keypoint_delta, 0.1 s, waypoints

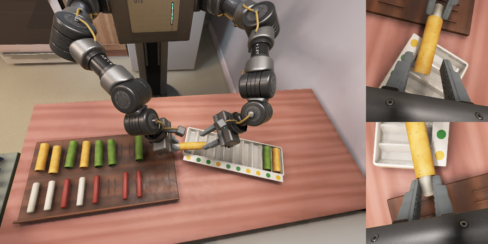R 36 632 256, 50 87 4, 9 0 -100, 18. L 141 599 266, -56 82 -8, -15 0 99, 41. Base. Camera 725, 9 87 49, 99 -10 0

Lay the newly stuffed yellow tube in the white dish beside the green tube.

R507499496499499501501499511 L500500501 B500500500
